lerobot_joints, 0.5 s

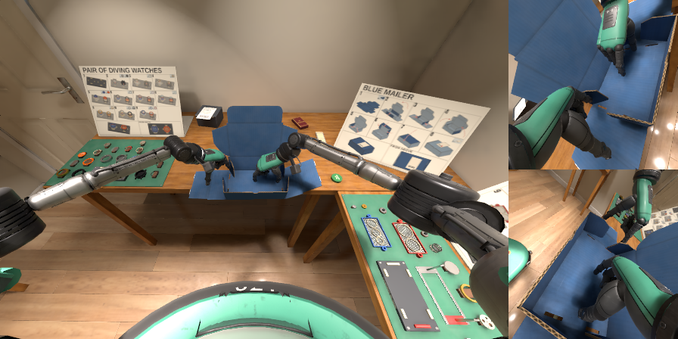R joints 58 26 -73 65 93 -57 -61, 510 -49 898, 1 -3 -100, 6 100 -3, 52, tips 15 1 124, 15 92 125, 6 44 74, -10 40 66, -21 39 59. L joints 53 48 -72 93 61 -45 7, 513 139 935, -1 0 -100, -78 63 1, 69, tips 15 12 123, 16 -100 126, 6 -43 74, -10 -40 66, -21 -39 59. Torso joints 393. Base. Head 0 48. Camera 83 0 1449, 66 0 -75, 0 -100 0
{"right_j1.pos": 57.7, "right_j2.pos": 25.6, "right_j3.pos": -73.5, "right_j4.pos": 64.8, "right_j5.pos": 93.1, "right_j6.pos": -57.3, "right_j7.pos": -60.7, "right_grip.pos": 54, "right_thumb_x.pos": 15.1, "right_thumb_y.pos": 1.2, "right_thumb_z.pos": 124.3, "right_index_x.pos": 15.0, "right_index_y.pos": 92.3, "right_index_z.pos": 125.3, "right_middle_x.pos": 6.2, "right_middle_y.pos": 43.6, "right_middle_z.pos": 74.2, "right_ring_x.pos": -9.7, "right_ring_y.pos": 40.0, "right_ring_z.pos": 65.8, "right_little_x.pos": -21.5, "right_little_y.pos": 39.0, "right_little_z.pos": 59.5, "left_j1.pos": 53.4, "left_j2.pos": 47.8, "left_j3.pos": -71.9, "left_j4.pos": 93.4, "left_j5.pos": 61.1, "left_j6.pos": -44.7, "left_j7.pos": 6.8, "left_grip.pos": 72, "left_thumb_x.pos": 14.8, "left_thumb_y.pos": 12.3, "left_thumb_z.pos": 122.7, "left_index_x.pos": 15.8, "left_index_y.pos": -99.9, "left_index_z.pos": 125.6, "left_middle_x.pos": 6.3, "left_middle_y.pos": -43.4, "left_middle_z.pos": 74.5, "left_ring_x.pos": -9.8, "left_ring_y.pos": -40.2, "left_ring_z.pos": 66.4, "left_little_x.pos": -20.9, "left_little_y.pos": -38.8, "left_little_z.pos": 59.5, "t1.pos": 392.9, "forward.pos": 0.0, "left.pos": 0.0, "turn_left.pos": 0.0, "pan.pos": 0.1, "tilt.pos": 48.0}

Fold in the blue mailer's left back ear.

{"right_j1.pos": 57.7, "right_j2.pos": 25.1, "right_j3.pos": -74.3, "right_j4.pos": 63.9, "right_j5.pos": 92.1, "right_j6.pos": -57.2, "right_j7.pos": -60.1, "right_grip.pos": 53, "right_thumb_x.pos": 14.9, "right_thumb_y.pos": 1.5, "right_thumb_z.pos": 124.1, "right_index_x.pos": 14.5, "right_index_y.pos": 90.2, "right_index_z.pos": 125.8, "right_middle_x.pos": 6.2, "right_middle_y.pos": 43.7, "right_middle_z.pos": 74.3, "right_ring_x.pos": -9.8, "right_ring_y.pos": 40.1, "right_ring_z.pos": 65.8, "right_little_x.pos": -21.1, "right_little_y.pos": 39.1, "right_little_z.pos": 59.1, "left_j1.pos": 53.6, "left_j2.pos": 40.0, "left_j3.pos": -72.8, "left_j4.pos": 86.3, "left_j5.pos": 58.3, "left_j6.pos": -44.1, "left_j7.pos": 7.3, "left_grip.pos": 76, "left_thumb_x.pos": 14.8, "left_thumb_y.pos": 12.0, "left_thumb_z.pos": 122.7, "left_index_x.pos": 16.3, "left_index_y.pos": -108.4, "left_index_z.pos": 122.7, "left_middle_x.pos": 6.5, "left_middle_y.pos": -43.0, "left_middle_z.pos": 74.2, "left_ring_x.pos": -9.9, "left_ring_y.pos": -40.3, "left_ring_z.pos": 66.4, "left_little_x.pos": -20.4, "left_little_y.pos": -39.2, "left_little_z.pos": 60.0, "t1.pos": 392.6, "forward.pos": 0.0, "left.pos": 0.0, "turn_left.pos": 0.0, "pan.pos": 0.1, "tilt.pos": 48.0}
